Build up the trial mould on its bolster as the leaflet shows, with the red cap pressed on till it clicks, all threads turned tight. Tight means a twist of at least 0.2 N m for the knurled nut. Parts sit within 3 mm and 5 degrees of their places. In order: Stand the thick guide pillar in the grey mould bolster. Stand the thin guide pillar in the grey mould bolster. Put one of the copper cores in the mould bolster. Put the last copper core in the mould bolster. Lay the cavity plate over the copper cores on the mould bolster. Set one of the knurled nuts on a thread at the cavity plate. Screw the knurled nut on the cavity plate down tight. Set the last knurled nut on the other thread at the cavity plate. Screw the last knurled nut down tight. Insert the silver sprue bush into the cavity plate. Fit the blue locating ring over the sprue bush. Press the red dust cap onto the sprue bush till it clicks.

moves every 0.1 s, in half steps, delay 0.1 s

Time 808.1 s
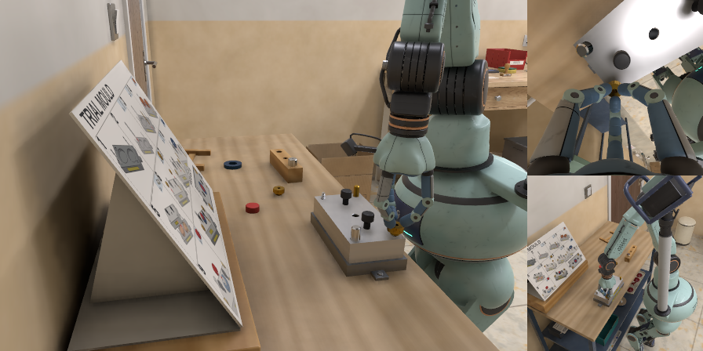C520 R557583415500600500590500545012t500485647i512506646m488507646e579453465

R498510499499614502500i501501501
R498510499498614499500
R498510499498614499500m498500502
R498510499500614500500i500502502
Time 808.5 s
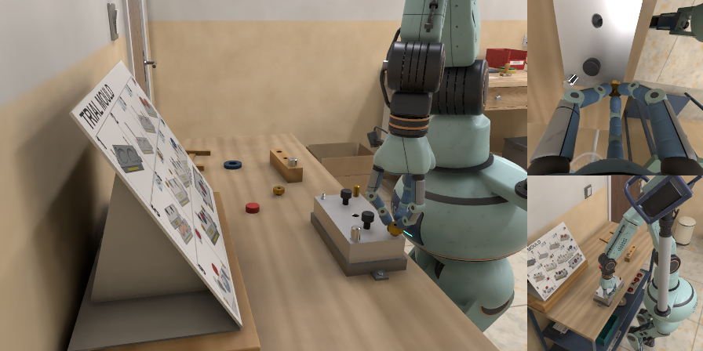C520 R557583415500600500593500463012t500485647i513506646m489507646e579452466

R498510499500614500500
R498510499500614500500m497500502
R498510499500612500500
R498510499500614500500i500503502m496500502
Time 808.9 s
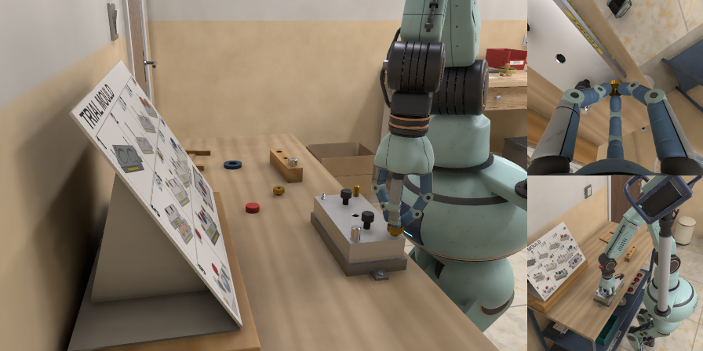C520 R557583415500600499536499407011t500485647i513506646m489507646e579452466

R497510500500614500500
R497510500500612500500m496501502
R497510500501616498500
R497510500501614498500m495501502
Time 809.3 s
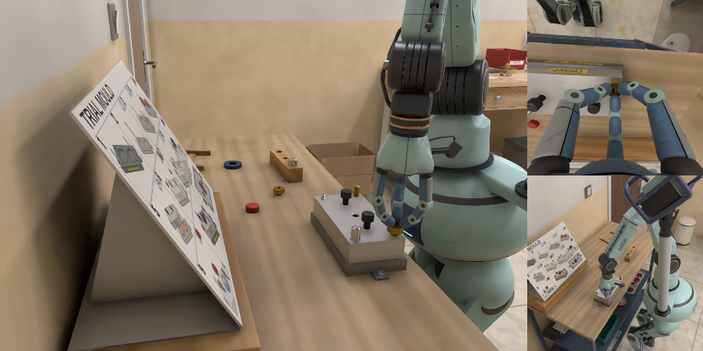C520 R557583414500600499454499411011t500485647i512506647m489506646e579452466

R499510502502612501500i500504502
R499510502502612501500m495502502
R499510502501614498500i501505502m495502502
R499510502501616498500
